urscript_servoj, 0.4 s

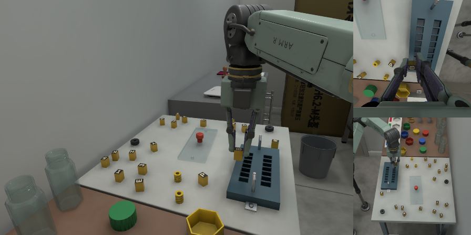R joints -100 106 61 127 60 101 34, 503 171 94, 1 0 -100, -93 -37 -1, 18. Torso joints 475. Base. Camera 319 585 332, 62 -70 -36, -76 -65 -5
servoj([-1.7490, 1.8454, 1.0658, 2.2214, 1.0471, 1.7714, 0.5961])
rq_move(218)
set_torso([0.475])
set_base([0.000, 0.000, 0.0000])

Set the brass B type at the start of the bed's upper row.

servoj([-1.8284, 1.8249, 1.1058, 2.2938, 1.0683, 1.7258, 0.7046])
rq_move(227)
set_torso([0.476])
set_base([0.000, 0.000, 0.0001])
